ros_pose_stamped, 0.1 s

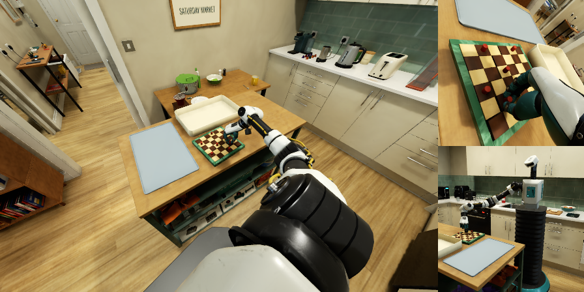R 445 -539 46, 2 0 -100, 83 56 1, 3, tips 15 37 124, 24 57 126, 6 54 125, -10 43 56, -22 42 51. Base. Head -44 47. Camera 49 -62 668, 49 -47 -73, -70 -72 0
pose: {position: {x: 0.4449, y: -0.5390, z: 0.0456}, orientation: {x: 0.467, y: 0.884, z: 0.004, w: 0.007}}
gripper: {position: 0.0033}
thumb: {thumb_x: 0.0151, thumb_y: 0.0373, thumb_z: 0.1241}
index: {index_x: 0.0238, index_y: 0.0570, index_z: 0.1255}
middle: {middle_x: 0.0063, middle_y: 0.0543, middle_z: 0.1251}
ring: {ring_x: -0.0105, ring_y: 0.0431, ring_z: 0.0561}
little: {little_x: -0.0219, little_y: 0.0417, little_z: 0.0510}
base: {forward: 0.0000, left: 0.0000, turn_left: 0.000}
head: {pan: -0.770, tilt: 0.818}

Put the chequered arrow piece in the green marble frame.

pose: {position: {x: 0.4447, y: -0.5396, z: 0.0436}, orientation: {x: 0.467, y: 0.884, z: 0.004, w: 0.008}}
gripper: {position: 0.0000}
thumb: {thumb_x: 0.0170, thumb_y: 0.0481, thumb_z: 0.1208}
index: {index_x: 0.0226, index_y: 0.0491, index_z: 0.1227}
middle: {middle_x: 0.0063, middle_y: 0.0515, middle_z: 0.1238}
ring: {ring_x: -0.0107, ring_y: 0.0433, ring_z: 0.0560}
little: {little_x: -0.0215, little_y: 0.0417, little_z: 0.0509}
